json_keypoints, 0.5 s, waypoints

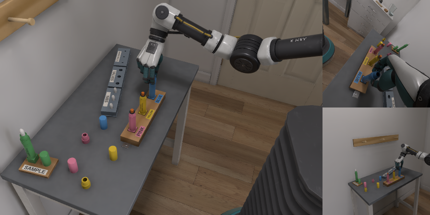R 557 -361 121, 0 0 -100, 32 95 0, 20, tips 14 28 124, 24 63 126, 6 63 125, -10 40 61, -20 39 55. Base. Camera 474 494 833, 4 -71 -71, -99 -10 5
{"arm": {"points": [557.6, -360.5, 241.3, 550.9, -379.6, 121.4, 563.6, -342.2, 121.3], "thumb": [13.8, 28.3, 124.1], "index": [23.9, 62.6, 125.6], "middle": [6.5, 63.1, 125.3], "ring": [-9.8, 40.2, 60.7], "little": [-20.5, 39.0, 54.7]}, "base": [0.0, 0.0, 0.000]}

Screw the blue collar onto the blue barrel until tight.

{"arm": {"points": [555.8, -360.3, 241.3, 543.9, -363.7, 121.4, 567.4, -357.7, 121.3], "thumb": [16.4, 39.6, 121.1], "index": [22.9, 56.0, 123.5], "middle": [6.4, 58.0, 123.2], "ring": [-9.7, 41.2, 57.2], "little": [-20.6, 40.1, 52.0]}}
